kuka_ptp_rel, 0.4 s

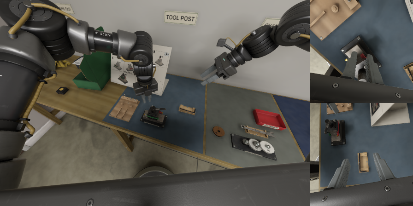R joints 111 60 -93 113 -64 25 81, 505 -270 244, 17 55 -82, 96 -30 0, 50. L joints 110 0 -110 93 -69 19 20, 498 10 121, 0 0 -100, 30 -96 0, 19. Torso joints 730. Base. Head -4 51. Camera 125 -7 558, 62 -5 -78, -8 -100 0

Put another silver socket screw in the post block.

R: PTP_REL {A1 -0.14, A2 0.33, A3 -0.03, A4 0.24, A5 0.14, A6 -0.10, A7 -0.14}
L: PTP_REL {A1 -1.76, A2 5.86, A3 -6.29, A4 -8.28, A5 1.78, A6 0.93, A7 -7.77}
SET_torso({t1 1.6})
